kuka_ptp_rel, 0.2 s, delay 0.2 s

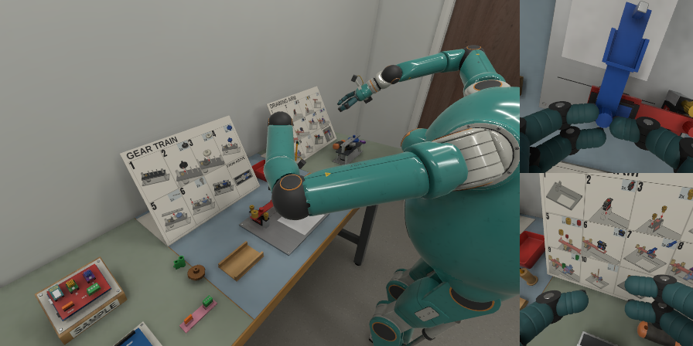R joints 91 98 -78 128 -117 38 -41, 527 -267 236, 72 27 -63, 36 -93 1, 30, tips 0 -24 129, 12 23 131, -12 23 131. L joints 66 58 -44 102 -103 101 156, 475 232 84, -1 0 -100, -23 97 0, 5, tips 0 11 129, 12 -14 131, -12 -7 130. Torso joints 465. Base. Camera 38 826 589, 57 -65 -51, -76 -65 -2

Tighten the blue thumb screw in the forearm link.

R: PTP_REL {A1 0.00, A2 0.08, A3 0.01, A4 0.07, A5 0.00, A6 -0.03, A7 0.01}
L: PTP_REL {A1 1.06, A2 0.47, A3 -1.70, A4 0.56, A5 0.54, A6 -0.78, A7 -22.94}
L: GRIP(0.0)
L: SET_index({index_x 0.0, index_y 1.3, index_z -1.0})
